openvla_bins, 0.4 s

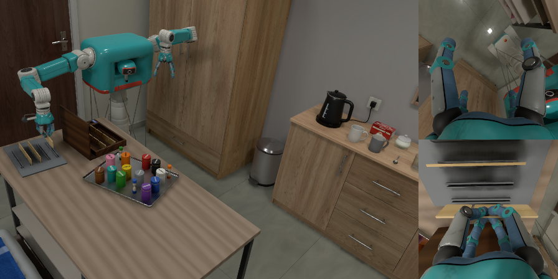R -814 -24 1759, -12 85 51, 7 -51 86, 2, tips 0 -8 122, 8 0 122, 0 8 122, -7 0 122. L -263 -393 2071, -12 85 52, -67 32 -67, 126, tips 0 73 123, 73 0 123, 0 -73 123, -73 0 123. Base. Camera 1071, 12 -85 -51

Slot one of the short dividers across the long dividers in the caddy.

96 80 150 134 93 106 0 128 128 128 128 128 128 128 128 128 128 128 128 128 128 128 128 128 128 255 128 128 128 128 128 128 128 128 128 128 128 128 128 128 128
